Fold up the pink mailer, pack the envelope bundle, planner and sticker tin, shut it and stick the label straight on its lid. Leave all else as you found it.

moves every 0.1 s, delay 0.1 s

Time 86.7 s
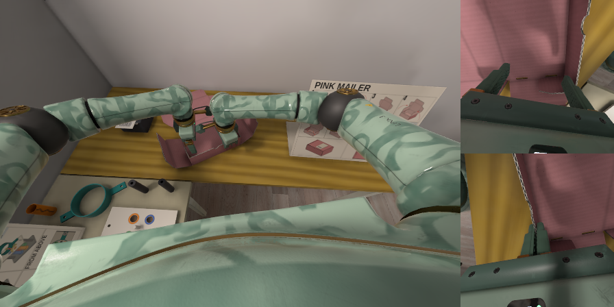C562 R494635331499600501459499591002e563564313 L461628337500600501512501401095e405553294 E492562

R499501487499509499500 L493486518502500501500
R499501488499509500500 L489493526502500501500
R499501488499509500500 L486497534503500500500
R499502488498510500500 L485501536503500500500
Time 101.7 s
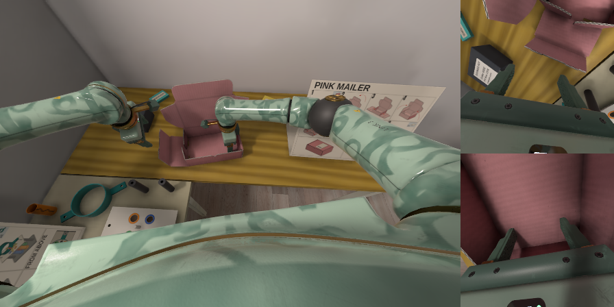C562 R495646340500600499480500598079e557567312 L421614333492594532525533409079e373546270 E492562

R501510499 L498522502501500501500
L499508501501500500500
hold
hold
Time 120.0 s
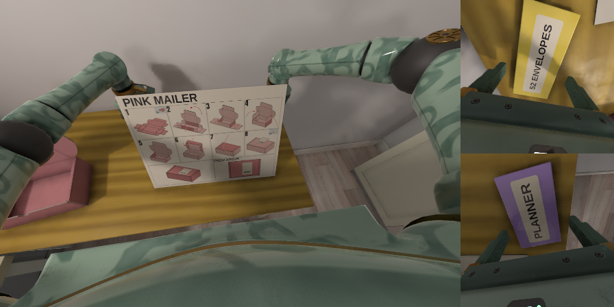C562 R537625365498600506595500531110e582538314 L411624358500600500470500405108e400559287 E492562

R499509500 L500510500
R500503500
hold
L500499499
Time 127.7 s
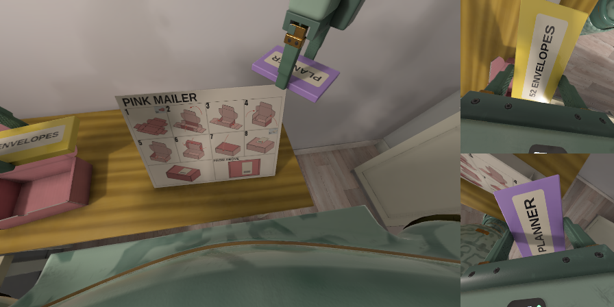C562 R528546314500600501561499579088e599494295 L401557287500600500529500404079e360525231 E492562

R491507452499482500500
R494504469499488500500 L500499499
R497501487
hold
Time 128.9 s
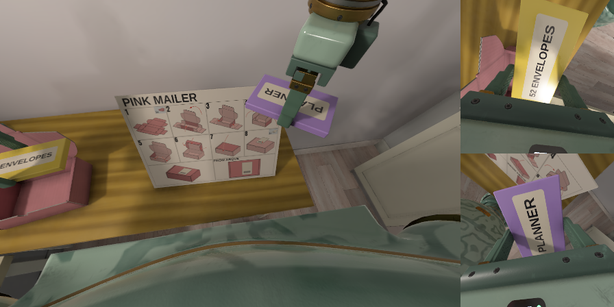C562 R526548301500600500547500588088e598493295 L376578285501600500529500404079e360532215 E492562

L451528489e502507481
Re500500500 L452528489e503508485
L453530489
L459533492
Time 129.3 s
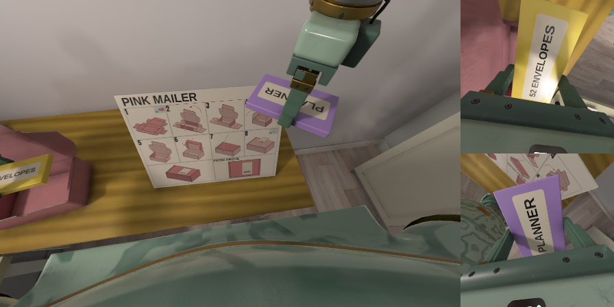C562 R526548301500600500547500588088e598493295 L356590281501600500529500404079e361534208 E492562

L467540493
L477546498
L486551500
L493550502
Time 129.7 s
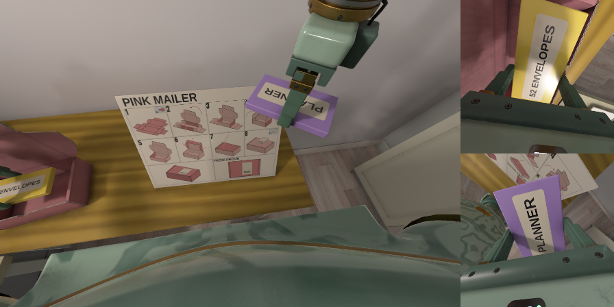C562 R526548301500600500547500588088e598493295 L346609279501600500529499404079e360534212 E492562

L497546503
L499536503
L500525502
L501512500
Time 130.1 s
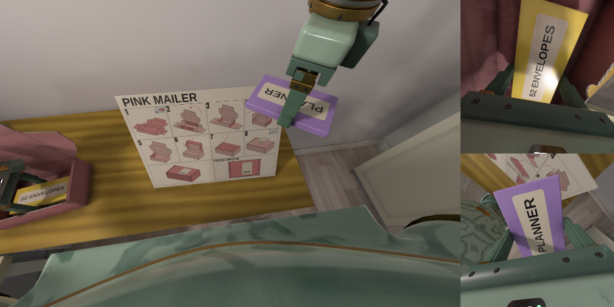C562 R526548301500600500547500588088e598493295 L345624280500600500529500404079e360535219 E492562

L501504500
hold
hold
L500499499500500500515
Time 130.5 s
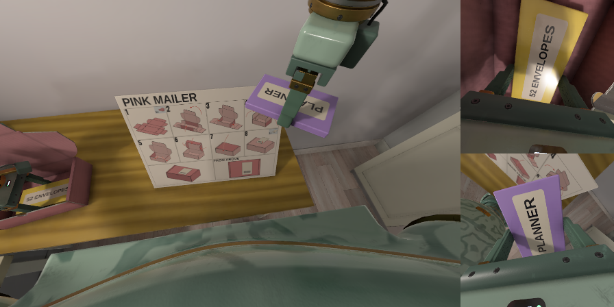C562 R526548301500600500547500588088e598493295 L345626281500600500529500404079e360535219 E492562

hold
hold
hold
L500497500
L500480499
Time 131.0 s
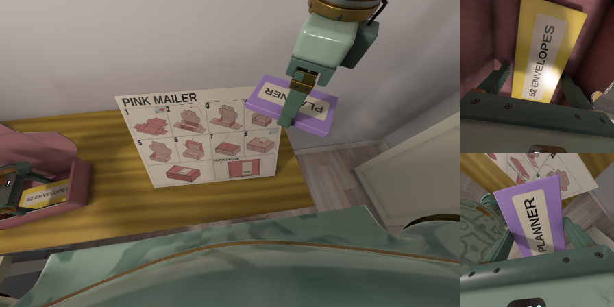C562 R526548301500600500547500588088e598493295 L345625280500600500529500404094e360535219 E492562

L501462498
L502452497
L502452497e504501482
L501457494e504503483
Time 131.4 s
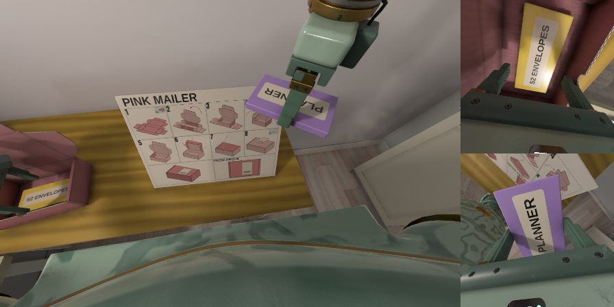C562 R526548301500600500547500588088e598493295 L345610280500600500529501404094e360534211 E492562

L501464490e504504483
L501472482
L502479475
L502484465
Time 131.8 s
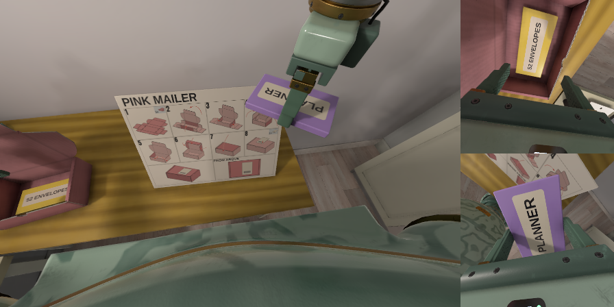C562 R526548301500600500547500588088e598493295 L345596274500600500529501404094e363535202 E492562

L502488461
L502493472
hold
hold
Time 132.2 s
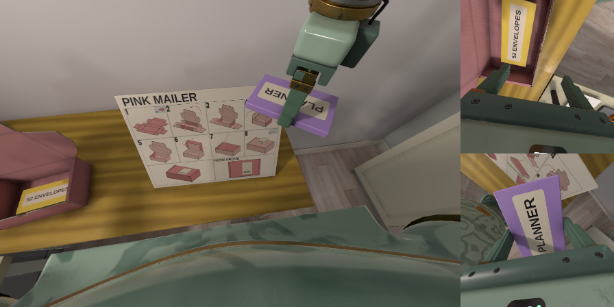C562 R526548301500600500547500588088e598493295 L346592262500600501529501404094e366536192 E492562

L500500500
hold
L500499499 B500503500
B499508499
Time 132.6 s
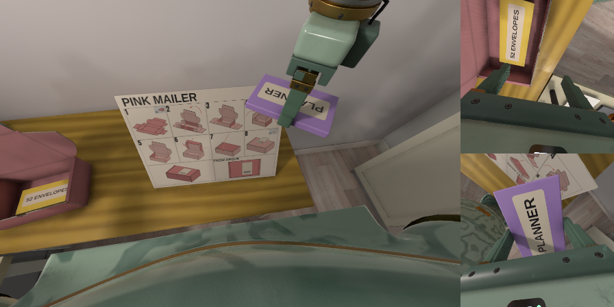C562 R526548301500600500547500588088e598493295 L346592262500600500529500404094e366536192 E492562

B498514497
B497520496
B497525496
B496530495
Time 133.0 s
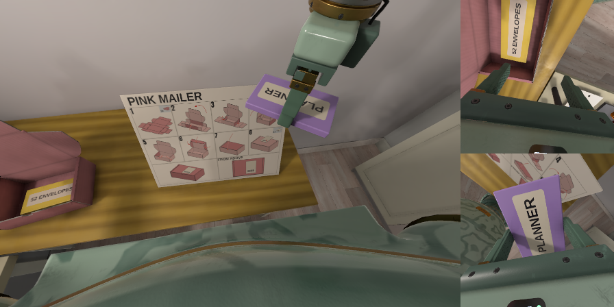C562 R526548301500600500547500588088e597493294 L346592262500600500529500404094e365536192 E492562

B496535494
B495539493
B495543493
B494546492
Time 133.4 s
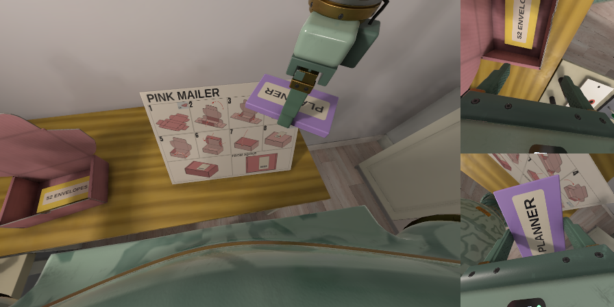C562 R526548301500600500547500588088e596493294 L346592262500600500529500404094e364536192 E492562

B494549491
B493551491
B493552491
B493552491
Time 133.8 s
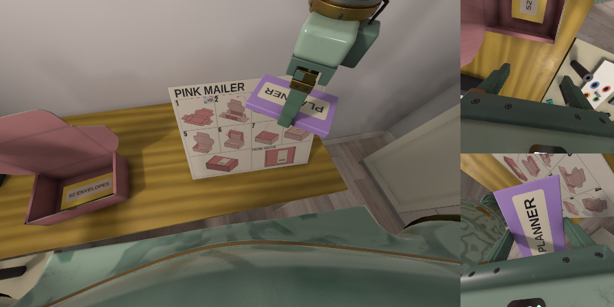C562 R526548301500600500547500588088e596493294 L346592262500600500529500404094e364536192 E492562

B494552491
B494551491
B494550492
B494548492
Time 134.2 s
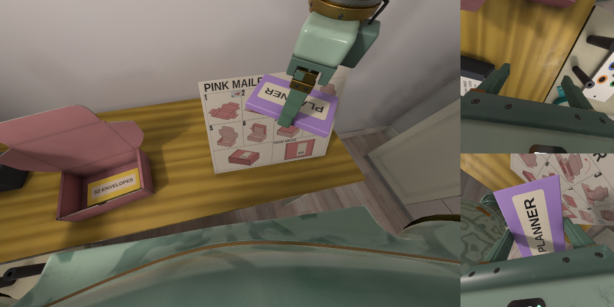C562 R526548301500600500547500588088e596493294 L346592262500600500529500404094e364536192 E492562

B494545492
B495541493
B495537494
B496533494
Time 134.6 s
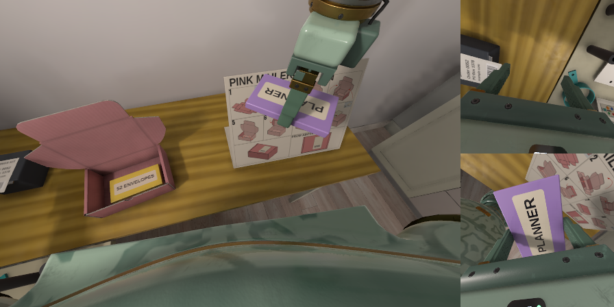C562 R526548301500600500547500588088e597493294 L346592262500600500529500404094e365536192 E492562

B496529495
B497524496
R501500500 B498518497
B499511498
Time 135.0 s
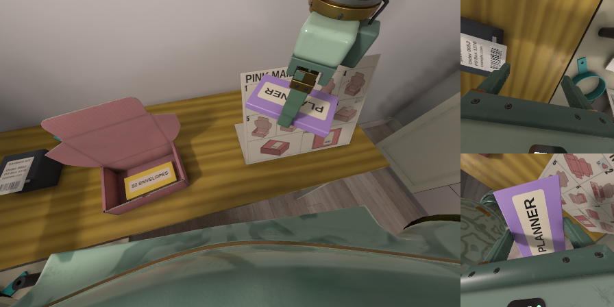C562 R526548301500600500547500588088e598493295 L346592262500600500529500404094e366536192 E492562

B499505499
hold
hold
hold
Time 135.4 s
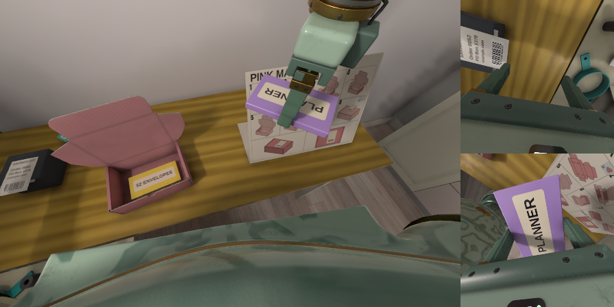C562 R526548301500600500547500588088e598493295 L346592262500600500529500404094e366536192 E492562

hold
R498510499500495500500 L499499523500506503516
R497520498500491500500 L499497546500511507500
R496526500500489500500 L500497560500514508500
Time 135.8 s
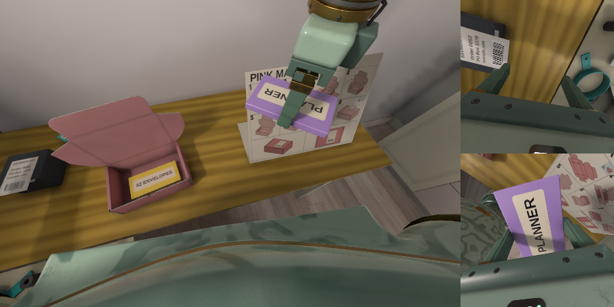C562 R525551301500600500543500590088e597496298 L345592268497600500524501403109e363535201 E492562

R496525500500488500500 L499497559500514508500
R496525498500488500500 L498497558501514508500
R495525497500488500500 L498497558501514509500
R496525498500488500500 L498501559501514509500
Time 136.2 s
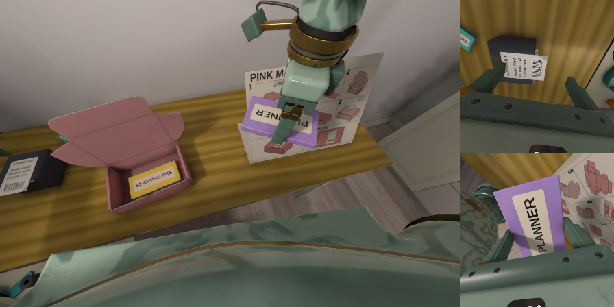C562 R524561300500600499527500596088e595503302 L345591292486599502505503400110e359532222 E492562

R496525499501489500500 L496506558501515509500e501494552
R496525499501489501500 L494512557501515509500e506497551
R496525498500488500500 L493515556502514509500e509500550
R496525498500488500500 L493521554501514508500
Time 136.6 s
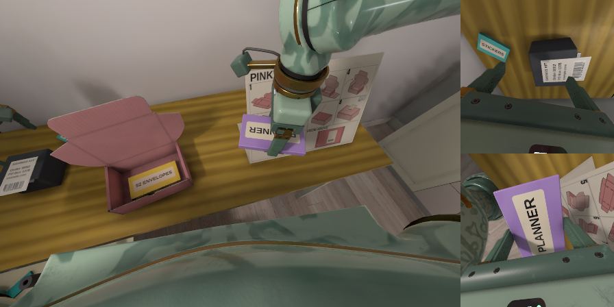C562 R522572300500600500510500599088e593511307 L344594316475597506484502401110e362531244 E492562

R496525498500489500500 L492522554501514509500
R496525499500489500500 L492522554501513508500
R496523498500489500500 L492520550502510506500
R497514498500493500500 L495513532502506504500
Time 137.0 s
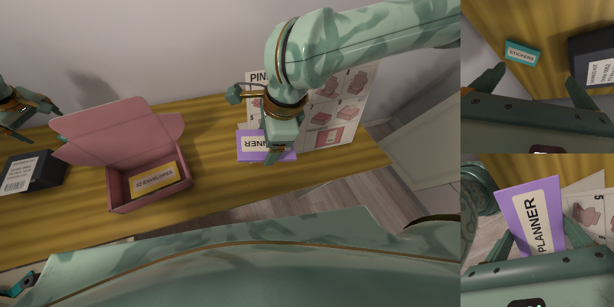C562 R520583299500600500494500600088e590520310 L341604338467594512466500406110e370536264 E492562

R499504499 L498505512
hold
R501499499
hold
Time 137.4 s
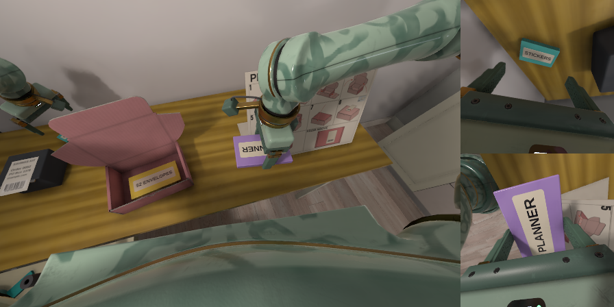C562 R519586299500600500490500599088e590521311 L340606344465593514462500407110e372537267 E492562

hold
L499499500
R501499500 L499499500
hold
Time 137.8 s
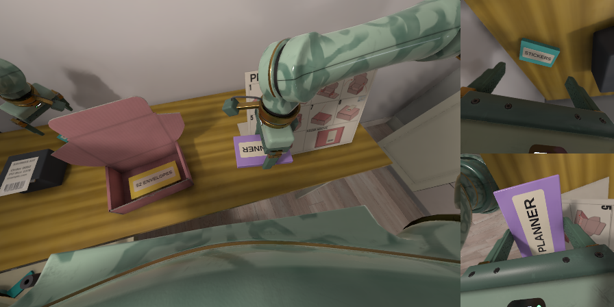C562 R519586299500600500490500599088e590521310 L340606344465593514463500407110e372537267 E492562

hold
hold
L496513501500501500500
L492527503499503500500
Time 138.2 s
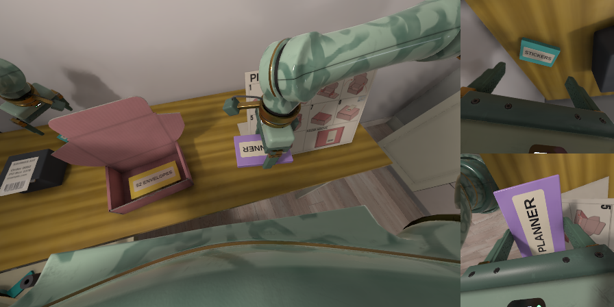C562 R520586299500600500490500599088e590521310 L339606344465593514462500407110e373538268 E492562

L491534503
L493531502500502500500
L496524501
R500499499 L498519500
